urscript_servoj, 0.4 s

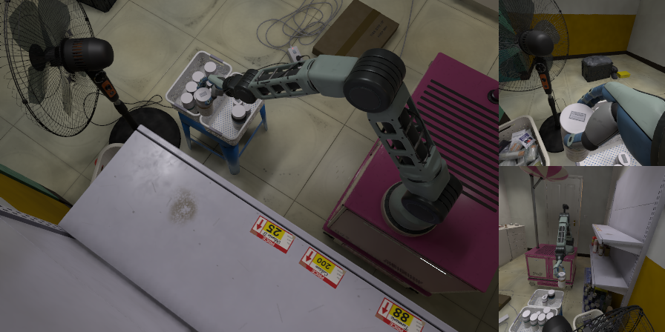R joints 93 35 9 101 3 -7 46, 348 -849 775, 54 -35 -77, -55 -84 -1, 48, tips 13 11 105, 20 71 105, 5 71 105, -8 35 47, -18 35 42. Camera 788 -322 2000, -24 -20 -95, -56 83 -3
servoj([1.6257, 0.6110, 0.1533, 1.7594, 0.0480, -0.1288, 0.7987])
rq_move(104)
set_thumb([0.013, 0.011, 0.105])
set_index([0.020, 0.071, 0.105])
set_middle([0.005, 0.071, 0.105])
set_ring([-0.008, 0.035, 0.047])
set_little([-0.018, 0.035, 0.042])

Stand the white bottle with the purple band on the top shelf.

servoj([1.6414, 0.4699, 0.2169, 1.7279, 0.0358, 0.0513, 0.7871])
rq_move(150)
set_thumb([0.015, 0.034, 0.100])
set_index([0.019, 0.057, 0.104])
set_middle([0.005, 0.059, 0.103])
